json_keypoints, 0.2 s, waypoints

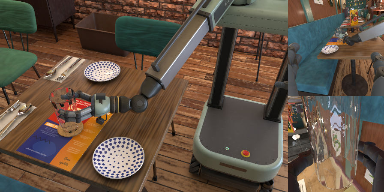R 745 -599 106, 50 -86 13, 86 50 0, 66, tips 0 -43 145, 12 39 146, -12 41 147. L 626 41 233, 22 -97 -7, -96 -20 -21, 126, tips 0 75 145, 12 -74 147, -12 -74 147. Camera 1268 -106 687, -72 -29 -63, -36 93 -2
{"right": {"points": [685.4, -496.3, 90.6, 708.3, -620.6, 106.2, 782.2, -577.6, 106.0], "thumb": [0.0, -42.7, 145.1], "index": [11.5, 38.5, 146.4], "middle": [-11.5, 41.3, 146.6]}, "left": {"points": [599.0, 157.9, 241.7, 555.9, 26.3, 218.1, 695.7, 56.2, 248.2], "thumb": [0.0, 75.2, 145.4], "index": [11.5, -74.1, 146.5], "middle": [-11.5, -74.1, 146.5]}}

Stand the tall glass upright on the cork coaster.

{"right": {"points": [685.5, -496.6, 91.3, 714.7, -617.2, 107.0, 776.1, -581.5, 107.0], "thumb": [0.0, -34.7, 145.1], "index": [11.5, 31.5, 146.4], "middle": [-11.5, 34.3, 146.6]}, "left": {"points": [598.9, 158.0, 242.0, 555.8, 26.3, 218.5, 695.6, 56.2, 248.6]}}
